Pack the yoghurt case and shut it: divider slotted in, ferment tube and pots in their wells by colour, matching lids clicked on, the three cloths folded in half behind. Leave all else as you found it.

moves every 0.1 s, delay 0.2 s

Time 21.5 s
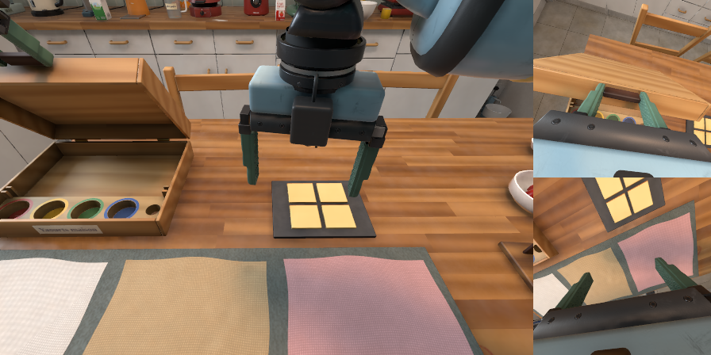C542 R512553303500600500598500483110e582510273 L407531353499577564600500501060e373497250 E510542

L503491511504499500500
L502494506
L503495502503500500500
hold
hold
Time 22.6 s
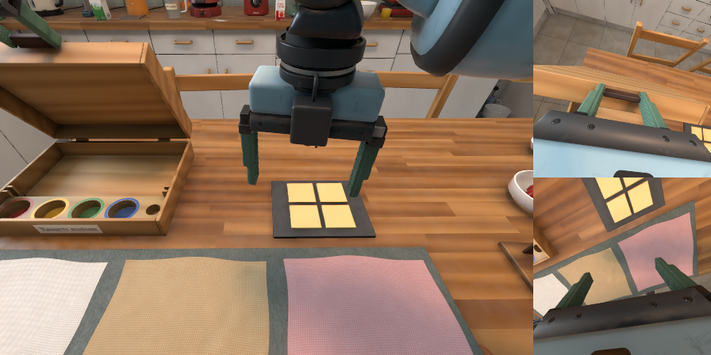C542 R512553303500600500598500483110e582510273 L407527360499574568600500501060e375496253 E510542

L500491523506499500500
L500492526506499500500
L500493528507499500500
L500494528507499500500
L500496528507499500500
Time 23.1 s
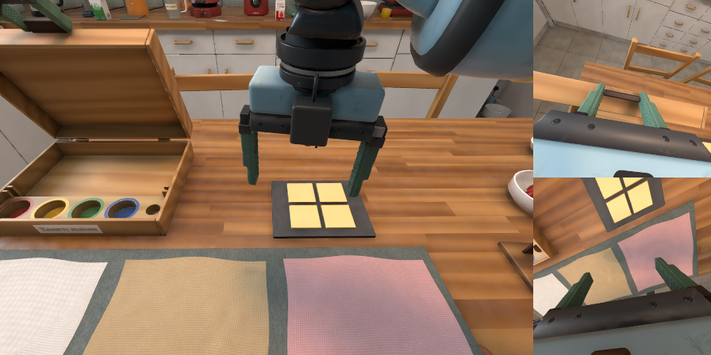C542 R512553303500600500598500483110e582510273 L407523374499567575600500501060e381495261 E510542

L500497528507499500500
L499498526506499501500
L500499523506499500500
L500500518505499500500
L500500513
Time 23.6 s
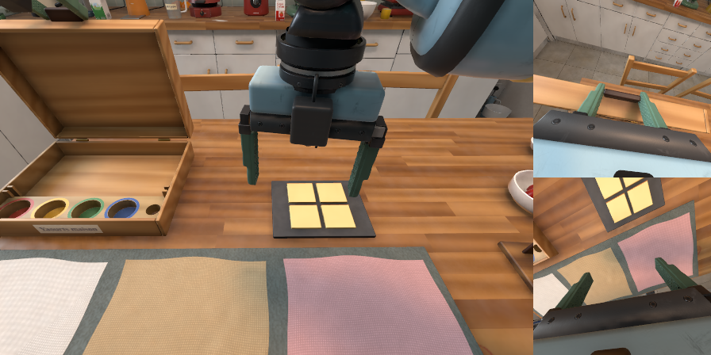C542 R512553303500600500598500483110e582510273 L407522388499559581600500501060e387496269 E510542

L500500509503499500500
L500500507
hold
hold
hold
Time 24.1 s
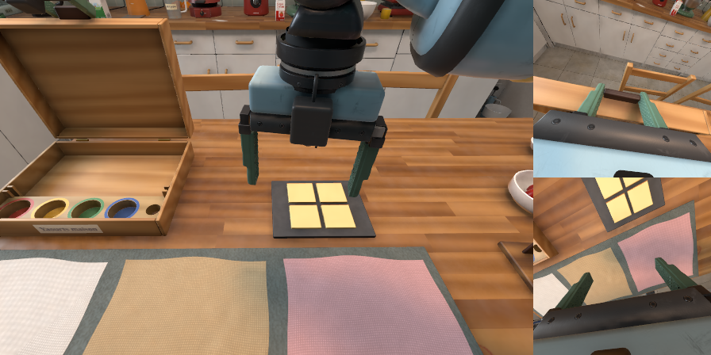C542 R512553303500600500598500483110e582510273 L407522392499556583600500501060e389497272 E510542

L500500502
L500500504502499500500
L500500506
L500500507
L500500507502499500500
L500500507
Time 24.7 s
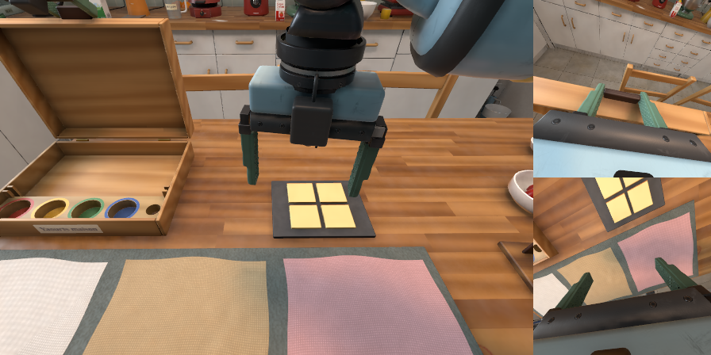C542 R512553303500600500598500483110e582510273 L407523394499555583600500501060e390498274 E510542

L500500507502499500500
L500500507503499500500
L500500507
L500500506
L500500506502499500500
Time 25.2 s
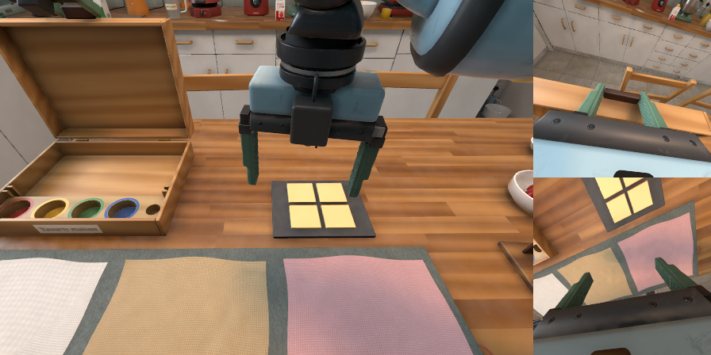C542 R512553303500600500598500483110e582510273 L407523398499553585600500501060e391499276 E510542

L500500507
L500500507502500500500
L500500506503500500500
L500500506
L500500506502499500500
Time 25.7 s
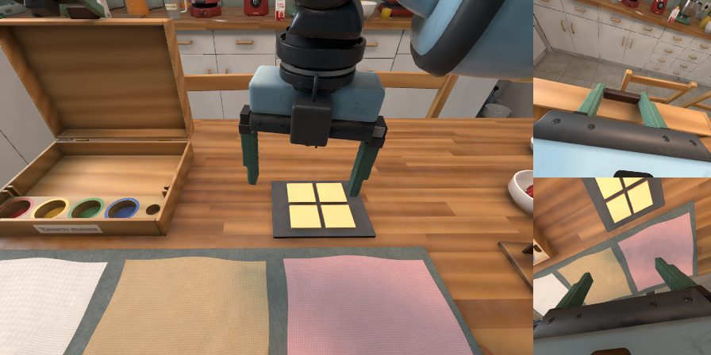C542 R512553303500600500598500483110e582510273 L407524401499551586600500501060e393500278 E510542

L500500507502499500500
L500500507
L500500506502499500500
L500500506503499500500
L500500507
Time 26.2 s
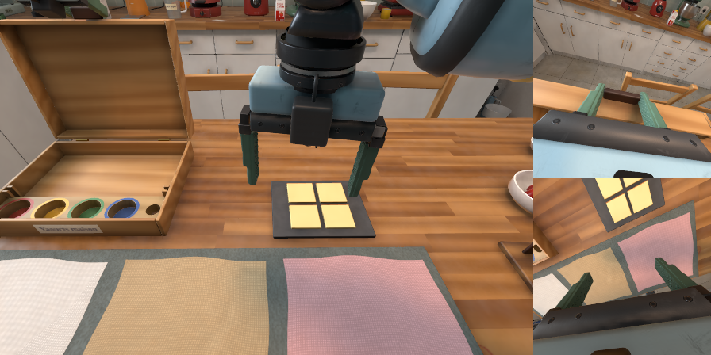C542 R512553303500600500598500483110e582510273 L407524404499550587600500501060e394502280 E510542

L500501507502499500500
L500501507
L500500506503499500500
L500500506
L500501506502500500500
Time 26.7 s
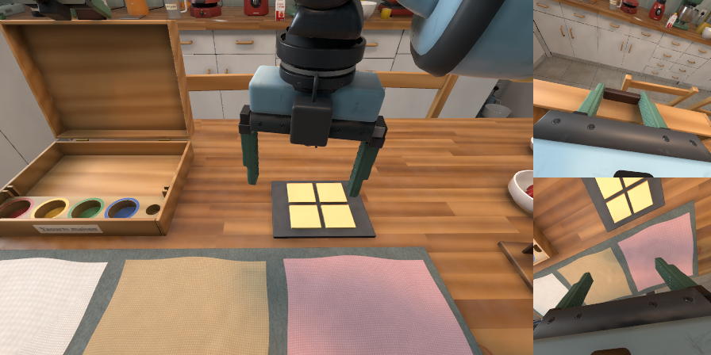C542 R512553303500600500598500483110e582510273 L407525407499547588600500501060e396503282 E510542

L500499500500500500500
hold
hold
L500499500
hold
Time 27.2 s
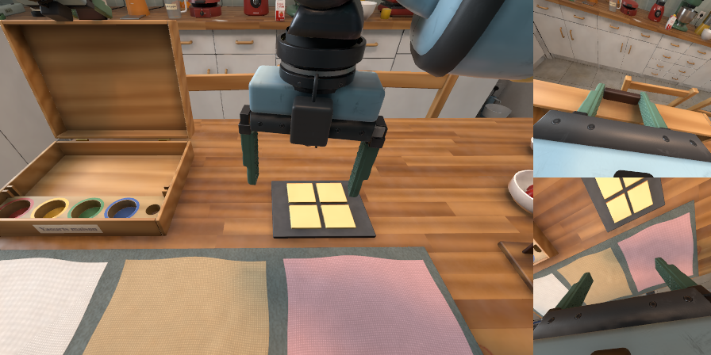C542 R512553303500600500598500483110e582510273 L407525407499547588600500501060e396503283 E510542

hold
L500500500501500500523
hold
L499500500
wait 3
L500497489
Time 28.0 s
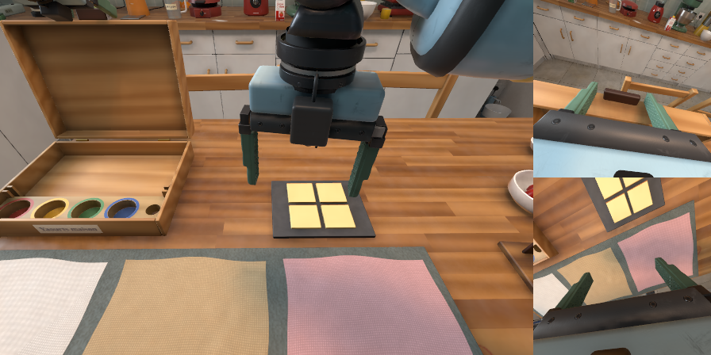C542 R512553303500600500598500483110e582510273 L406525407499546589600500501083e396503282 E510542

L500493477499499500504
L499489467
L500490461499500500500
L500495459495500500500
L500501459490500500500
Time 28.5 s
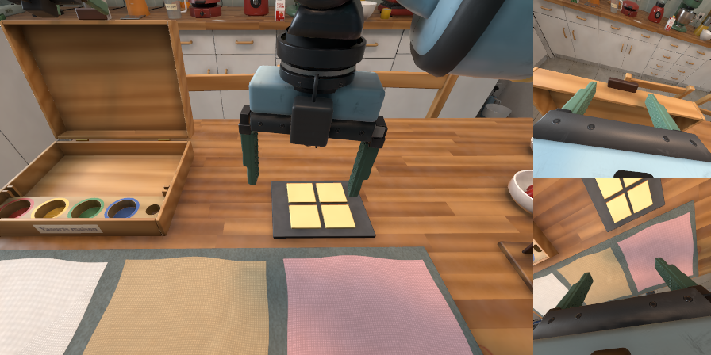C542 R512553303500600500598500483110e582510273 L407521394498547588600500502087e388497271 E510542

L501507460486500500500
L501511461484500500500
L500513460483500500500
L500513460483500500500
L501513460483500500500
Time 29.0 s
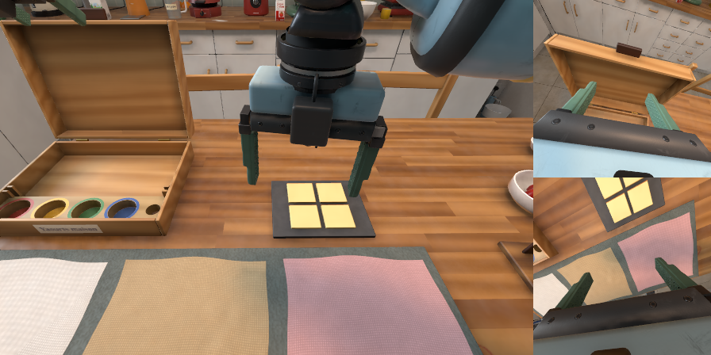C542 R512553303500600500598500483110e582510273 L407524372498566575600500502087e380495260 E510542

L501513462483500499500
L500515466483500499500
L500517469483500500500
L501520472484500500500
L501521475484500500500
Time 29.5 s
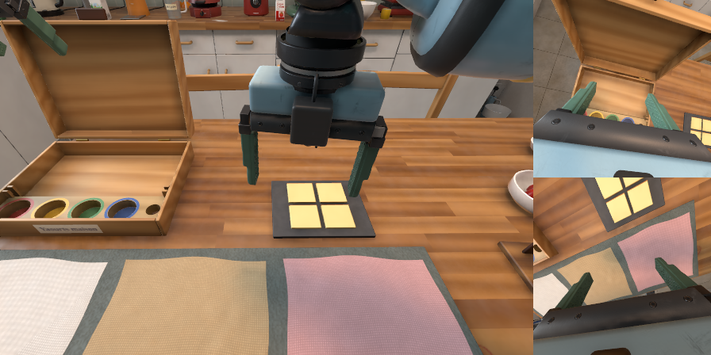C542 R512553303500600500598500483110e582510273 L407531354499584555600500502087e377495255 E510542

L500520477484500500500
L500520477483500499500
L501520476484500499500
L501520476484500500500
L500520476484500500500
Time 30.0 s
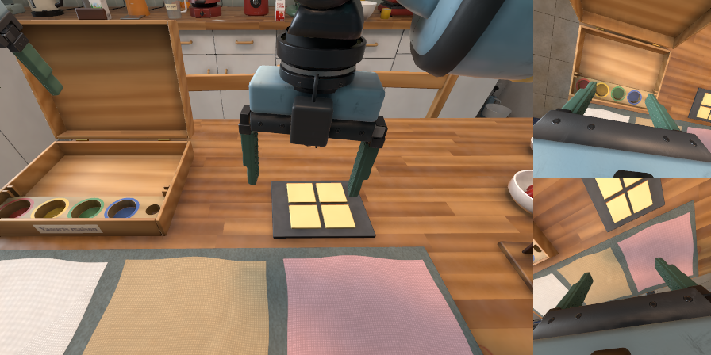C542 R512553303500600500598500483110e582510273 L408543339500597525600500502087e376496256 E510542

L500519478485500500500
L500515482488500499500
L501509489492500499500
L500504495496500500500
L500501498
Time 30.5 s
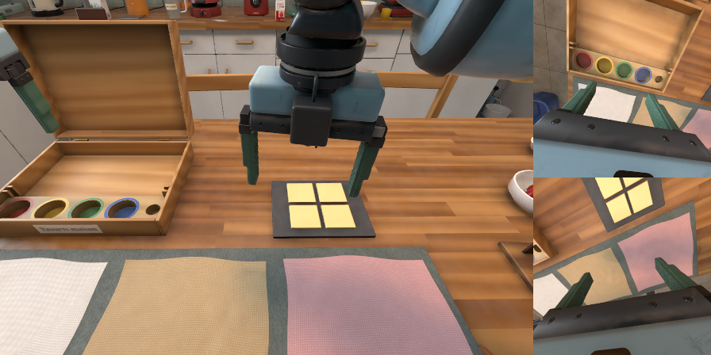C542 R512553303500600500598500483110e582510273 L408551329500600501600500502087e377497258 E510542

hold
hold
E499501
E486511
E468525
E457534
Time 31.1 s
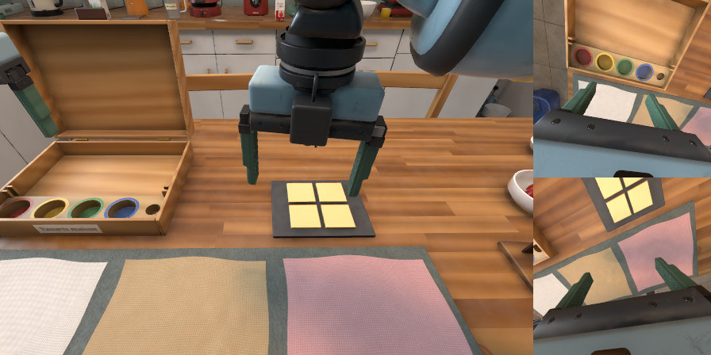C543 R511553303500600500599500484110e582510274 L407551327500600500600500503087e376497256 E509543

E465528
hold
hold
hold
hold
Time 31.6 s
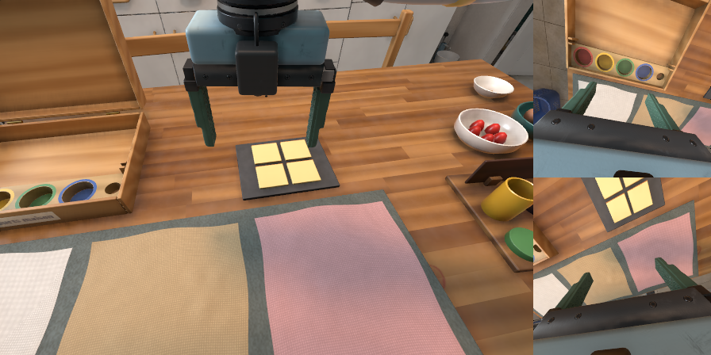C550 R499550305500600500600500500110e573507288 L392549313500600500598500519087e373494238 E500550

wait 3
B500499500
B500497500
B501494501
B501491501
B501488501
B501486501
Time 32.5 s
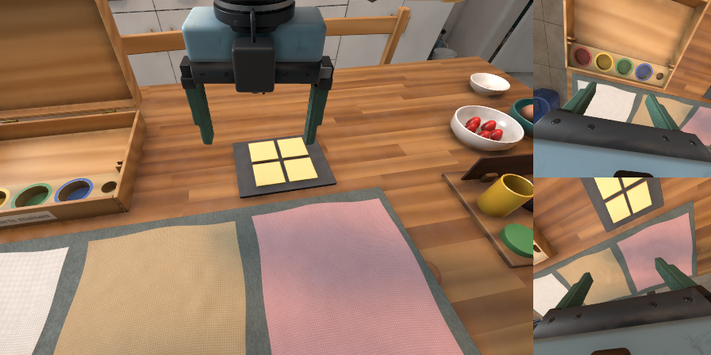C550 R499550305500600500600500500110e574507288 L392549313500600500598500519087e374494238 E500550

B502483502
B502481502
B502478502
B502476502
B503474503
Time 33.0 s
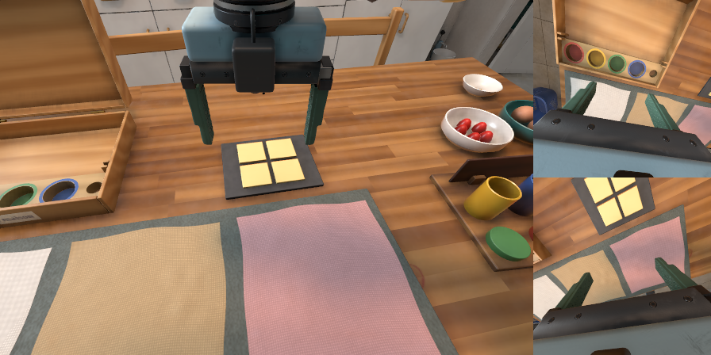C550 R499550305500600500600500500110e574507288 L392549313500600500598500519087e375494238 E500550

B503472503
B503470503
B503468503
B503466503
B503465503
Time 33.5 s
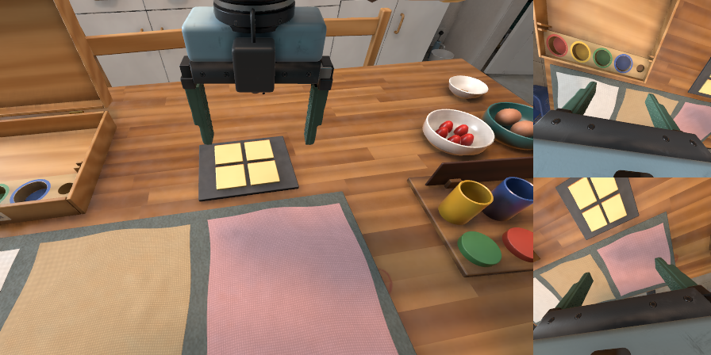C550 R499550305500600500600500500110e575507288 L392549313500600500598500519087e375494238 E500550

B504464504
B504464504
B504462504
B504462503
B504460504
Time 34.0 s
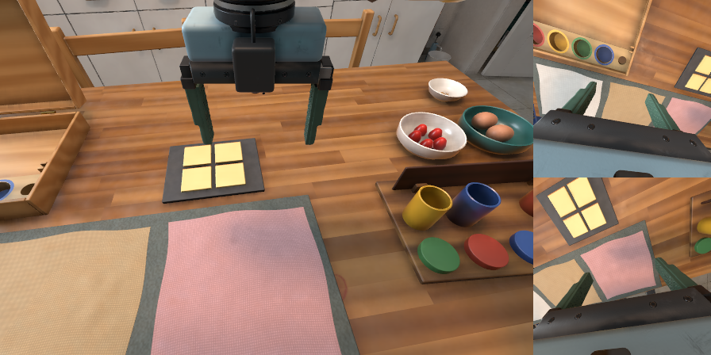C550 R499550305500600500600500500110e573507288 L392549313500600500598500519087e373494238 E500550

B504460504
B504461504
B504461504
B503461504
B503461504
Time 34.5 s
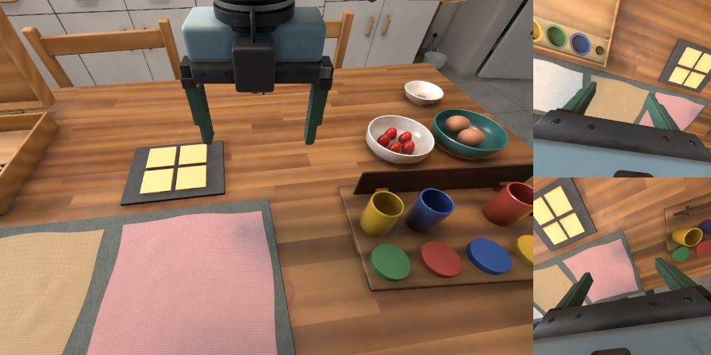C550 R499550305500600500600500500110e575507288 L392548313500600500598500519087e375494238 E500550

B504462503
B504463503
B504464504
B504465504
B503467503
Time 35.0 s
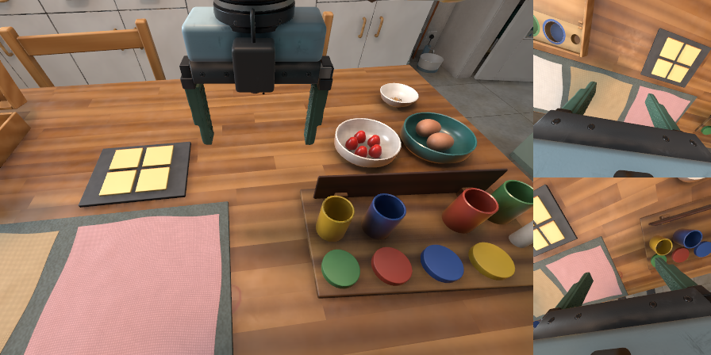C550 R499550305500600500600500500110e575507288 L392549313500600500598500519087e375494237 E500550

B503468503
B503469503
B503471503
B502474503
B502476502
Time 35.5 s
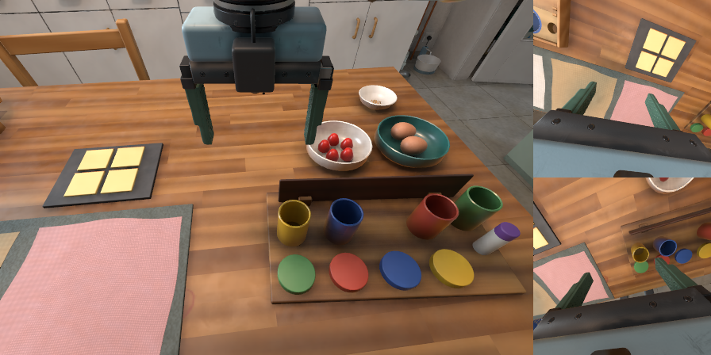C550 R499550305500600500600500500110e573507288 L392548313500600500598500519087e373494238 E500550

B502478502
B502480502
B502483502
B502486501
B501488501
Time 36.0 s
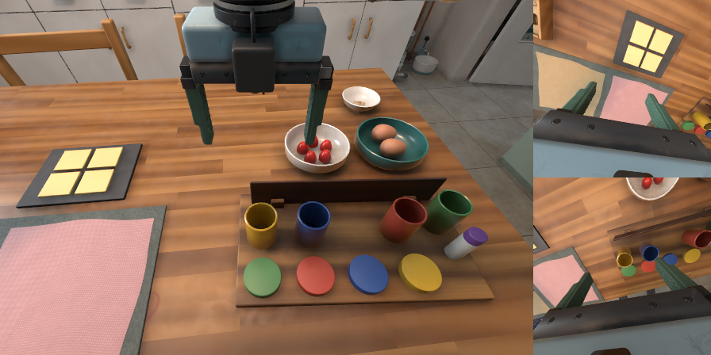C550 R499550305500600500600500500110e574507288 L392548313500600500598500519087e374494238 E500550

B501491501
B501493501
hold
B500498500
hold
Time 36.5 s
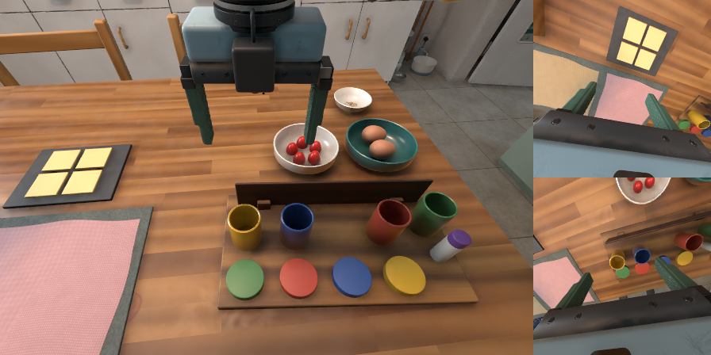C550 R499550305500600500600500500110e573507288 L392548313500600500598500519087e373494238 E500550

hold
hold
hold
R510503497500500500496
R522507495500500500489
R533510493
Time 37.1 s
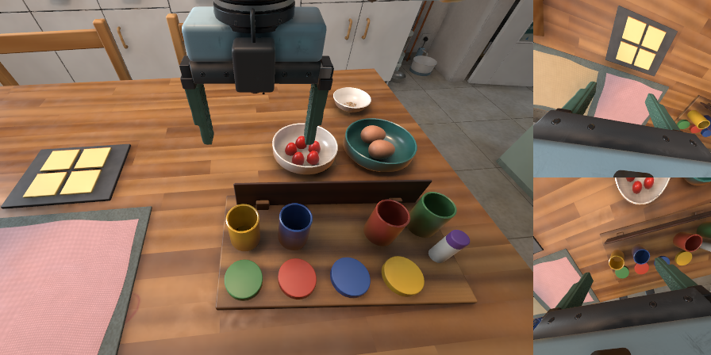C550 R499550305500600500600500500110e575508288 L392549313500600500598500519087e373494238 E500550

R538512491500499500493
R540513490e540508491
R540513490500500500493e541508488
R541513490e539509486
R541514491499499499493e539510484
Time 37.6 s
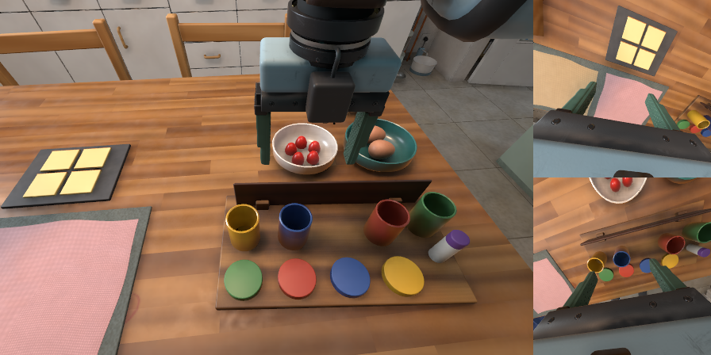C550 R516556301500600500600500501092e591511285 L392548313500600500598500519087e373494238 E500550

R540514491
R540513490500500500493
R540513490500500500500
R541513490500500500494
R540513490
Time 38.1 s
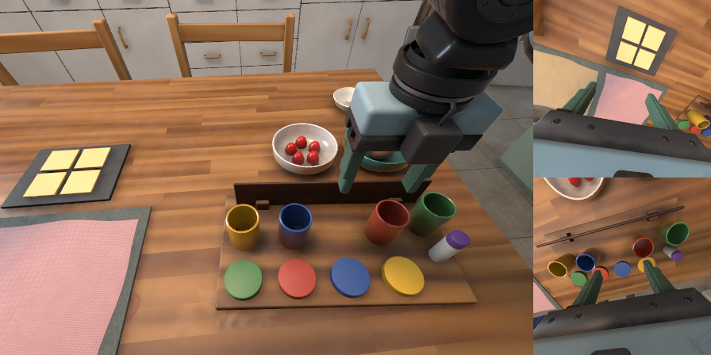C550 R541564295500600500600500501071e617519273 L392548313500600500598500519087e373494238 E500550

R541513490500499499493
R540513491e530510467
R538512491499500500497
R530509493
R520507495
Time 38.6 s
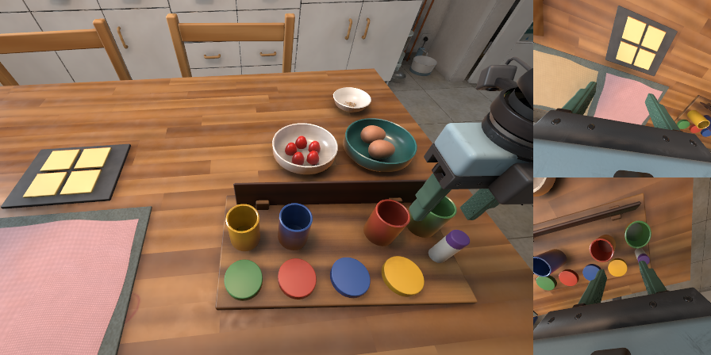C550 R563571290500600500600500502055e634527256 L392549313500600500598500519087e373494238 E500550

R510503498
hold
R500500500
hold
hold
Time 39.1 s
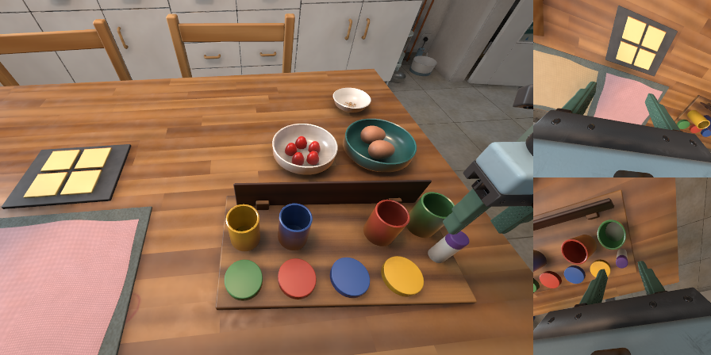C550 R570574288500600500600500502055e637529251 L392549313500600500598500519087e373494238 E500550

hold
L499500499
L497500498501501499500
L496500497502502498500
L495500496502503497500e495503491
L494500496502503496500e495503490
L493500495503504496500e493505487
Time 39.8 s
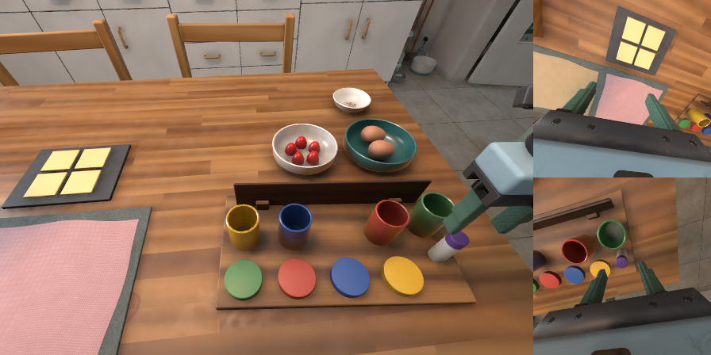C550 R570574288500600500600500502055e637529251 L390549311503600502599497516087e371495235 E500550

L492501494503504496500e492507486
L492501494504505495500e491508486
L493502494505506494500e490510484
L494504493505507493500e489513483
L495505493506508492500e489516483
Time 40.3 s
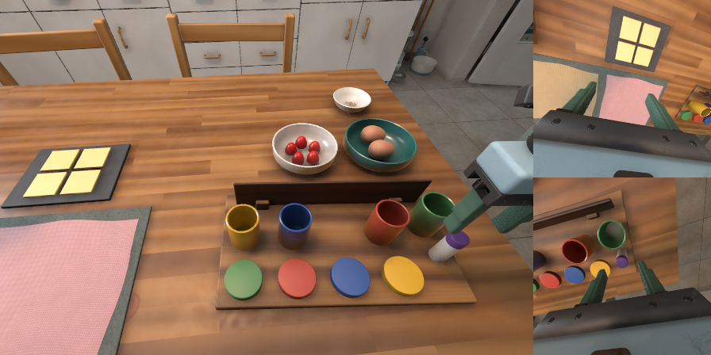C550 R570573288500600500600500502055e637529251 L387549309511599508599488508087e368498229 E500550

L497505494507509492500e489517483
L499506494508509492500e489519484
L502507495508510492500e489522486
L504508496508511491500e490524488
L507509498509511491500e491525490
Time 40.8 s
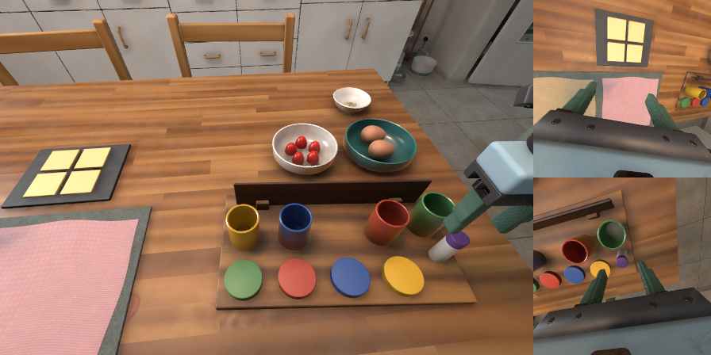C550 R570573288500600500600500502055e637529251 L385552305530594518595472487087e361510219 E500550

L510509498510511491500e491528491
L514508500510512491500e492530495
L517507501510513491500e494529500
L520507502509513491500e495530502
L524505503509513491500e496531505
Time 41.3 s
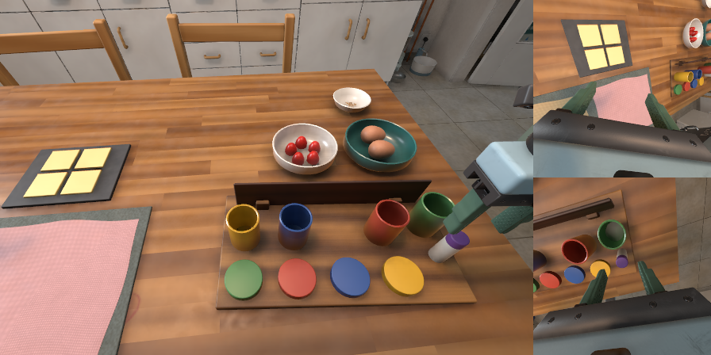C550 R570573288500600500600500502055e637529251 L392557305550583525583461460087e356525215 E500550

L528504504509513492500e498529510
L532502505509514493500e499529514
L534500505509515493500e501527518
L536498504509515493500e503522521
L538496503508515494500e504518522
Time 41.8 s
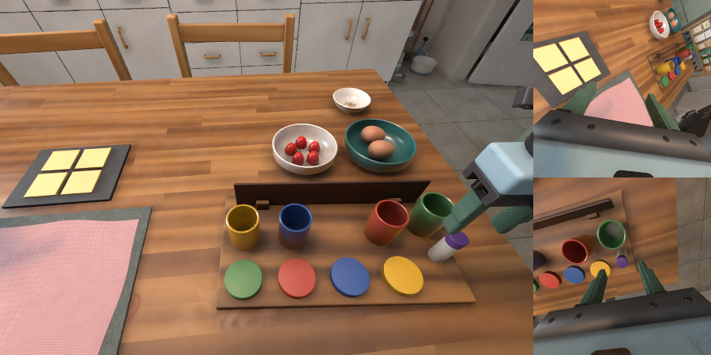C550 R570574288500600500600500502055e637529251 L408559307568569523563460434087e356541221 E500550

L539494502506515496500e506516526
L539493500505515498500e508514529
L538493498503514500500e509508530
L536492497502513501500e510503530
L534492495501513503500e512499532
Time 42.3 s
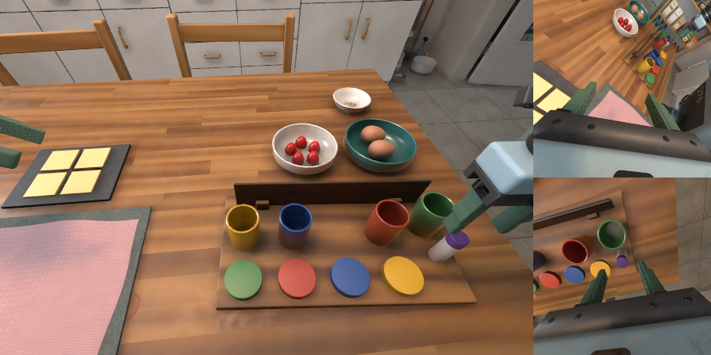C550 R570573288500600500600500502055e637529251 L430555307577563509539465415087e359549236 E500550

L532493493500512505500e512496530
L529492493500511507500e513490530
L527492493501511509500e513487528
L525492492501510510500e515485528
L523493491501509511500e514482524
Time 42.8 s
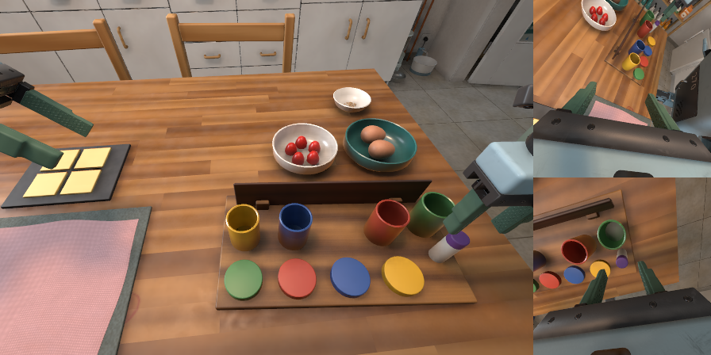C550 R570573288500600500600500502055e637529251 L445551304571570494523468408087e364547249 E500550

L521493491501508511500e515480523
L518493492502508512500e516479522
L515494493503507513500e516477519
L513493493503506513500e516474516
L511494492503505513500e515473513
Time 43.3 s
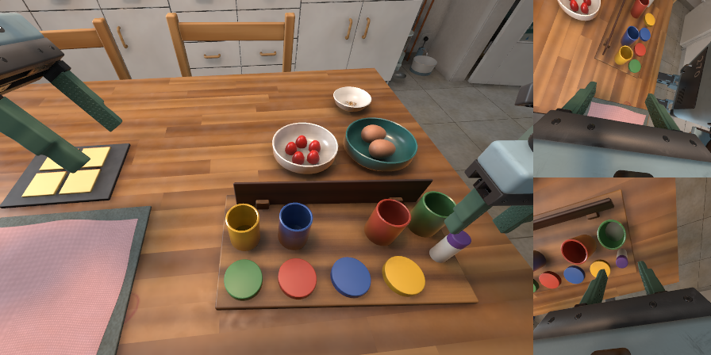C550 R570573288500600500600500502055e637528251 L457546299550585486513476404087e374534265 E500550

L509495494504504513500e514475510
L507495495504503513500e514474508
L505494495504503512500e513476506
L504494496504502511500e513478505
L503494497504502511500e513478504
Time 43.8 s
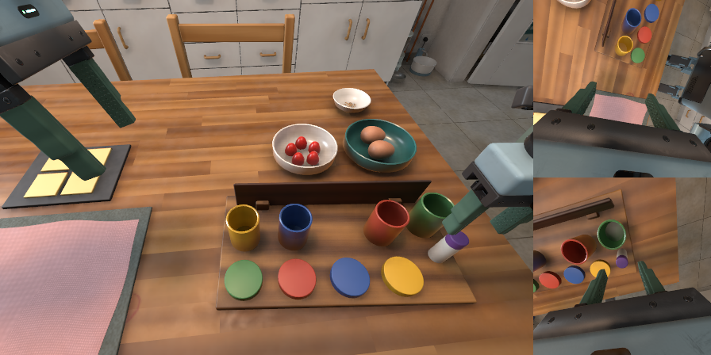C550 R570573288500600500600500502055e637529251 L462544296527596490511486402087e382520270 E500550

L501495497504501510500e510480501
L501495498504500509500e511483502
L500496498503500508500e508485500
L500496498502500507500e508486500
L500497499502500506500e506488499
